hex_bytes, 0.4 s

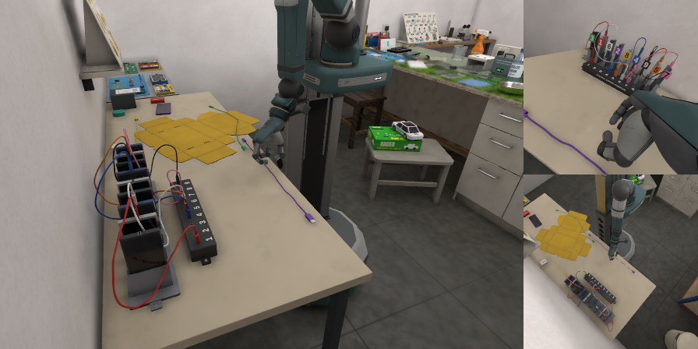R 27 477 857, 18 95 -27, -91 5 -41, 7, tips 18 31 107, 18 63 108, 6 43 74. Base. Camera 556, 0 51 86, 100 0 0

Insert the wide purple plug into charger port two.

800800800800800800EE8800800800800800800800800800D4380B83C
